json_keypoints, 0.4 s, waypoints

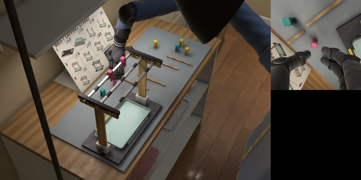R 889 -245 103, 15 16 -98, -71 70 0, 26, tips 0 -25 177, 15 23 178, -15 24 178. Base. Camera 248 908 1318, 29 -64 -71, -91 -41 0
{"arm": {"points": [870.6, -263.3, 220.5, 904.9, -260.7, 103.3, 872.4, -228.4, 103.5], "thumb": [0.0, -24.8, 176.8], "index": [15.2, 23.3, 177.8], "middle": [-15.2, 23.6, 178.0]}, "base": [0.0, 0.0, 0.000]}

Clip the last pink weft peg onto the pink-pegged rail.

{"arm": {"points": [864.9, -265.3, 213.6, 895.3, -263.0, 95.3, 878.9, -221.2, 100.6], "thumb": [0.0, -24.8, 176.9], "index": [15.2, 23.4, 177.8], "middle": [-15.2, 23.5, 178.3]}, "base": [0.0, 0.1, 0.000]}
